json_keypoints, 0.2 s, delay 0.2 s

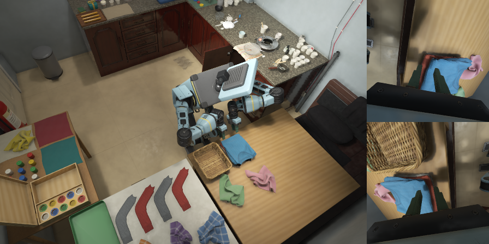R 392 -72 852, 42 10 -90, -90 -6 -43, 30. L 384 49 855, 43 6 -90, 90 8 43, 30. Base. Camera 1058 -762 2361, -50 27 -83, 44 90 3
{"right": {"points": [341.1, -83.8, 960.4, 414.4, -70.4, 863.0, 369.2, -73.7, 841.5]}, "left": {"points": [332.0, 42.3, 962.8, 406.2, 51.0, 865.6, 361.3, 46.9, 843.9]}, "base": [0.0, 0.0, 0.000]}

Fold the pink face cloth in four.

{"right": {"points": [355.3, -82.6, 1005.0, 413.3, -72.0, 897.5, 365.3, -74.3, 883.1]}, "left": {"points": [347.2, 45.3, 1007.2, 406.4, 52.1, 900.0, 358.9, 46.5, 885.1]}, "base": [0.0, 0.2, 0.000]}
